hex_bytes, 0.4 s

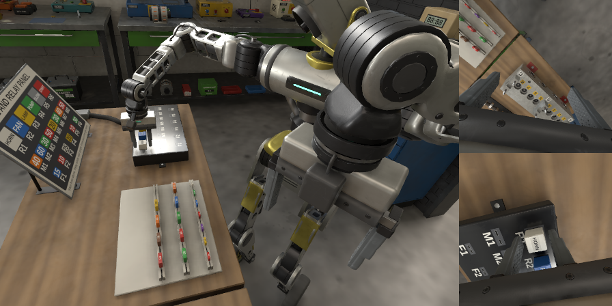R -275 585 766, 0 100 0, -96 0 -27, 42. L 123 266 198, 0 100 0, 75 0 -66, 110. Base. Camera 634, 5 62 78, 100 -8 0

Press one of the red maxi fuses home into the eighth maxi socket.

8F77CA68E8008008009E5800800800800800800000800800800
